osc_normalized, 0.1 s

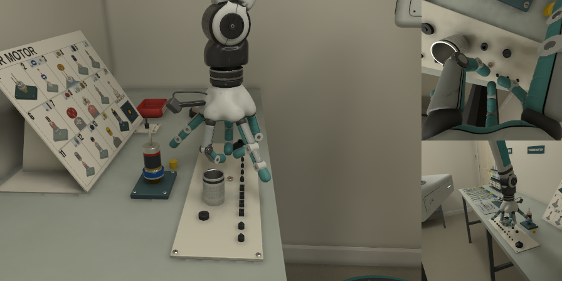R 420 308 903, 0 0 -100, -27 -96 0, 21, tips 0 -18 133, 113 -37 129, 11 15 133, -11 15 133, -112 -36 130. Camera 161 889 1212, 42 -82 -39, -90 -44 -3

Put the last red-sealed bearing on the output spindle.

[-0.003, -0.007, -0.025, 0.000, 0.000, 0.000, 0.74, 0.000, 0.000, 0.000, 0.000, 0.000, 0.000, 0.000, 0.000, 0.000, 0.000, 0.000, 0.000, 0.000, 0.000, 0.000]
